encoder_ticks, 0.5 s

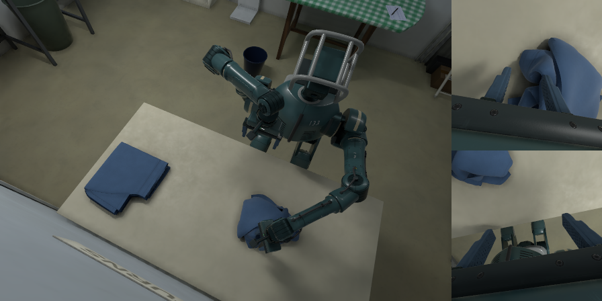R joints 154 29 -112 96 -35 99 -120, 334 -113 1138, 0 0 -100, 0 -100 0, 110. L joints 105 9 -114 55 117 -71 -13, 611 41 869, 12 -16 -98, -81 -59 0, 51. Torso joints 256. Base. Camera 822 -65 1915, -44 -16 -88, -41 91 4
3801,2378,778,3136,1650,3179,688,110,3246,2148,756,2672,3383,1241,1898,51,256,0,0,2048

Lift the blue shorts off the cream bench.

3801,2378,779,3136,1650,3179,688,110,3244,2143,756,2666,3383,1240,1911,48,256,0,0,2048
